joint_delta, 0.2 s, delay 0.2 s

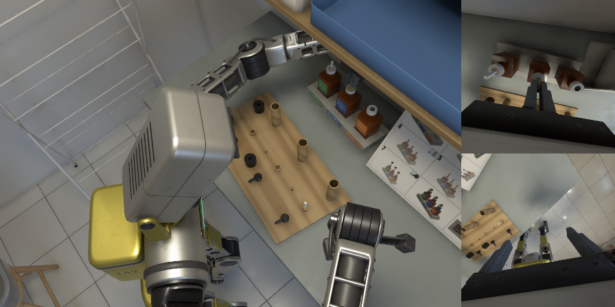R joints 128 38 -99 104 -58 97 -114, 379 -138 1209, 0 0 -100, 0 -100 0, 110. L joints 79 43 -63 52 71 -100 29, 561 409 1022, 0 1 -100, 41 -91 -1, 7. Torso joints 470. Base. Camera 242 -325 2049, -6 48 -88, 98 -12 -13

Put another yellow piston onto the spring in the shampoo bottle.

L490501501501499509500493
